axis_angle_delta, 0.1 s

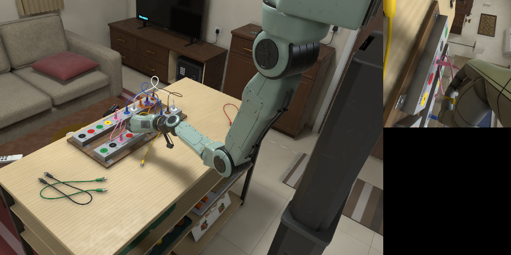R 707 -163 98, 72 -52 -45, 61 79 6, 0, tips 23 41 129, 25 67 131, 8 54 75, -14 52 67. Base. Camera -118 680 931, 43 -69 -58, -81 -58 9

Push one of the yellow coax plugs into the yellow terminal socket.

position: 1.2 -0.8 -1.2; rotation: -0.29 0.92 0.27 1.2; gripper: 0.1; thumb: 0.0 0.6 -0.2; index: 0.1 -0.6 -0.3; middle: 0.0 0.0 0.0; ring: 0.0 0.0 0.0
base: 0.0 0.0 0.0
